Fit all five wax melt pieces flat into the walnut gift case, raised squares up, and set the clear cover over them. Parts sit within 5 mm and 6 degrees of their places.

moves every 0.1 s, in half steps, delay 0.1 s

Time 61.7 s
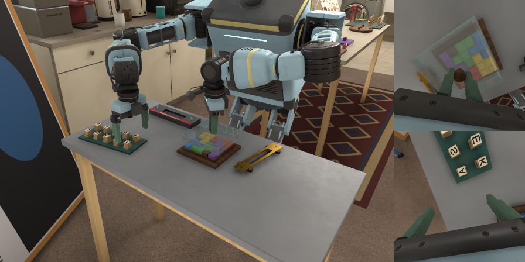C529 R445632485500600500562500579110e433574561 L513634494500600500487500599023e579562457

L492534523
L499522504
L500508500
hold
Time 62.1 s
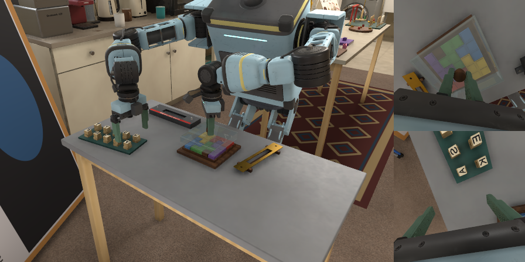C529 R445632485500600500562500579110e433574561 L512639497500600500488500599023e576565458

hold
L503510497501502504500e508498496
L507520498499500508500
L507520498
L502514501499500502500
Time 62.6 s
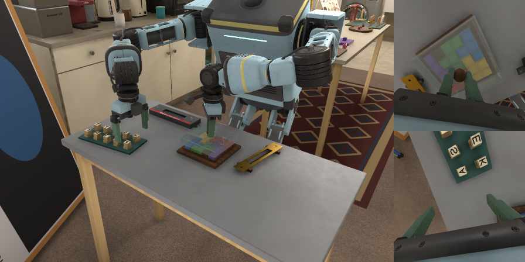C529 R445632485500600500562500579110e432575561 L513642497496600500488500599023e578566458

L497512501
L496508501
L496508499
L498508499501500498500
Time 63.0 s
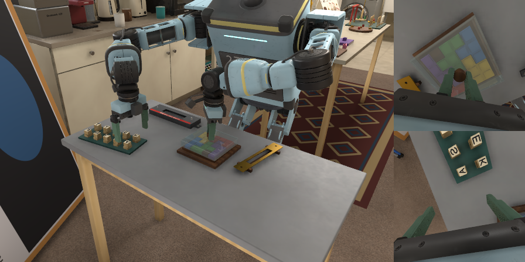C529 R445632485500600500562500579110e432575561 L513644497496600499488500599023e577567458

L500510500500500494500
L500510500501500492500
hold
L500504500501500498500
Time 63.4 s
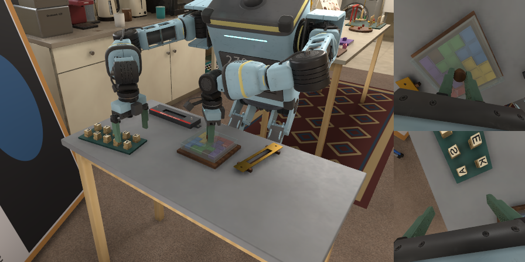C529 R445632485500600500562500579110e432575561 L513646497500600500488500599023e575568459

hold
L500502500500500500517
hold
hold
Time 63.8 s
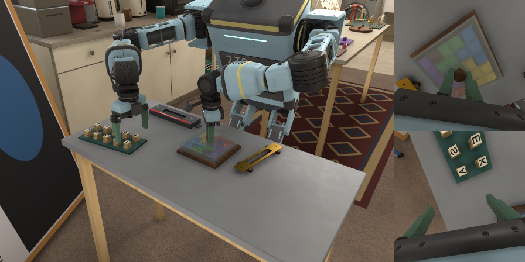C529 R445632485500600500562500579110e432575561 L513646497500600500488500599035e575569459

hold
hold
hold
L500484500
L500464500500500500540
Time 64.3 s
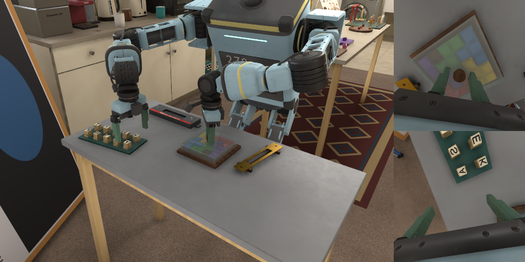C529 R445632485500600500562500579110e432575561 L513645497500600500488500599040e575568459

L504440501500500500540
L511422506500500500540
L530418512500500500540
L549424518500500500539e538452487
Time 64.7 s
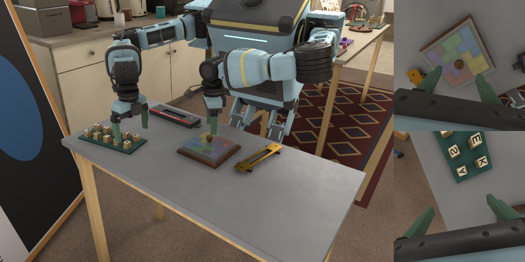C529 R445632485500600500562500579110e432575561 L516631498500600500488500599085e579560457

L558432523e539452490
L558442523
L545458517
L532474511
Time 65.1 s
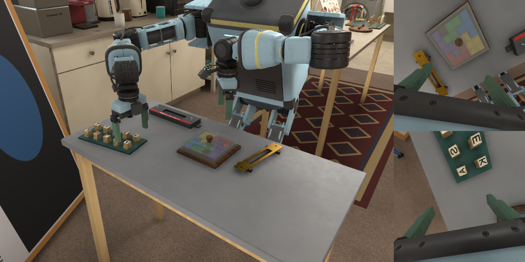C529 R445632485500600500562500579110e433574561 L526619502500600500488500599110e585552456

L515488505
hold
L499500502
hold
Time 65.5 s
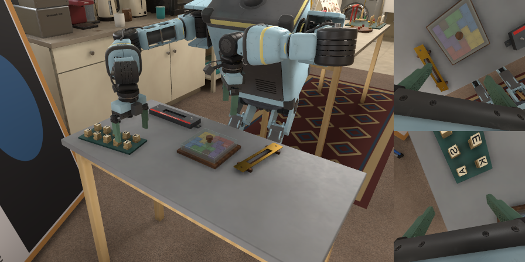C529 R445632485500600500562500579110e433574561 L529617503500600500488500599110e588551455

L500500500
hold
hold
hold
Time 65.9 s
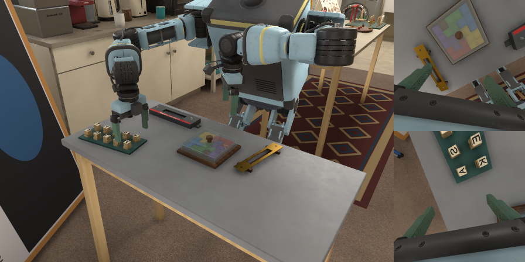C529 R445632485500600500562500579110e433574561 L529616503500600500488500599110e588550455

hold
hold
hold
hold
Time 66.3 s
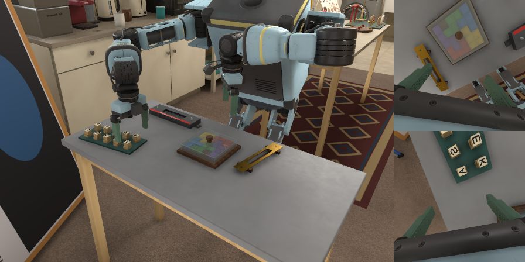C529 R445632485500600500562500579110e433574561 L529616503500600500488500599110e588551455

done
